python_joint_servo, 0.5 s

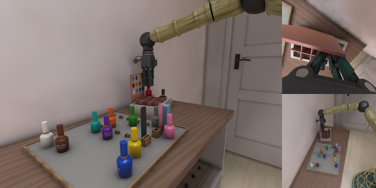R joints 139 51 18 71 -53 -74 -4, 782 -682 135, 0 0 -100, 0 -100 0, 12. Torso joints 479. Camera 433 110 256, 44 -87 -21, -90 -44 -3
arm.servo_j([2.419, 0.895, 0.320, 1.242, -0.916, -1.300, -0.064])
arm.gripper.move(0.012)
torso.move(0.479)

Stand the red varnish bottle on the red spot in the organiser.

arm.servo_j([2.391, 0.903, 0.317, 1.255, -0.922, -1.260, -0.058])
arm.gripper.move(0.000)
